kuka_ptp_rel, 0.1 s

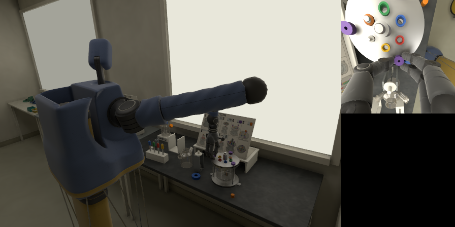R joints 109 50 -126 122 -66 -1 -27, 621 -306 182, 0 -1 -100, -100 -10 0, 14, tips 0 -20 176, 15 18 178, -15 16 178. Torso joints 805. Base. Camera -448 -1109 954, 63 71 -33, 73 -68 -6

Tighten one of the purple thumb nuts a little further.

PTP_REL {A1 0.15, A2 0.11, A3 0.01, A4 0.03, A5 -0.08, A6 0.17, A7 4.93}
GRIP(0.0)
SET_thumb({thumb_x 0.0, thumb_y -1.4, thumb_z 0.7})
SET_index({index_x 0.0, index_y 0.9, index_z 0.1})
SET_torso({t1 -1.2})
